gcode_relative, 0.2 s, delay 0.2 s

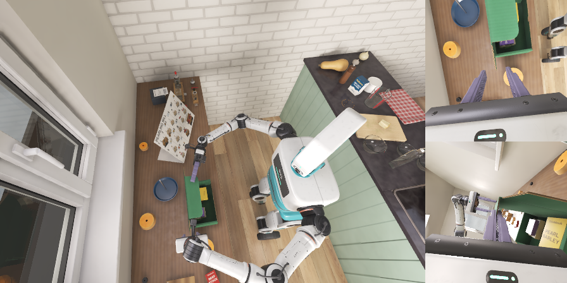R 586 -59 231, 27 96 6, 17 1 -98, 2. L 605 225 244, 11 -27 -96, -99 -7 -9, 52. Base. Camera 513 319 1306, -5 -50 -87, -100 9 0

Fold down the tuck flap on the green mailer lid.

T1 G91 G1 X3.3 Y0.3 Z-6.8 A1.0 B-10.7 C-0.2 S0.0
